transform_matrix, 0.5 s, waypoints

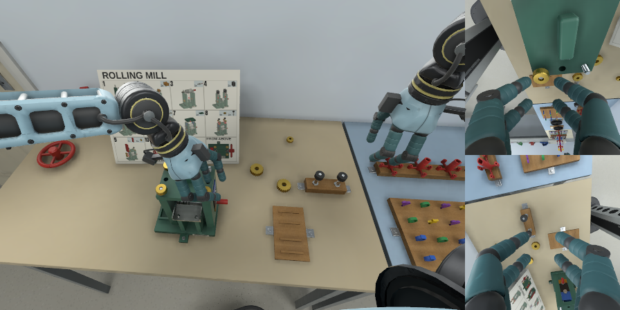R 331 -400 1129, 1 0 -100, -86 50 0, 36, tips 19 -26 131, 19 26 131, -19 26 131, -19 -26 131. L 381 -48 1062, -19 -37 -91, 88 -47 1, 30, tips 19 23 131, 19 -23 131, -19 -23 131, -19 24 131. Base. Camera 126 -22 1487, 60 -17 -78, -28 -96 0
right matrix: -0.503 -0.865 0.007 0.331 -0.865 0.503 0.005 -0.400 -0.007 -0.004 -1.000 1.129; gripper: 0.036; thumb: 0.019 -0.026 0.131; index: 0.019 0.026 0.131; middle: -0.019 0.026 0.131; ring: -0.019 -0.026 0.131
left matrix: 0.431 0.883 -0.188 0.381 0.800 -0.470 -0.373 -0.048 -0.417 0.010 -0.909 1.062; gripper: 0.030; thumb: 0.019 0.023 0.131; index: 0.019 -0.023 0.131; middle: -0.019 -0.023 0.131; ring: -0.019 0.024 0.131
base: 0.000 0.000 0.000

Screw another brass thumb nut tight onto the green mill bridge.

right matrix: -0.502 -0.865 0.007 0.331 -0.865 0.503 0.005 -0.401 -0.008 -0.004 -1.000 1.129
left matrix: -0.600 0.744 0.296 0.395 0.671 0.669 -0.320 -0.047 -0.435 0.007 -0.900 1.053; gripper: 0.027; thumb: 0.019 0.019 0.131; index: 0.019 -0.019 0.131; middle: -0.019 -0.019 0.131; ring: -0.019 0.019 0.131
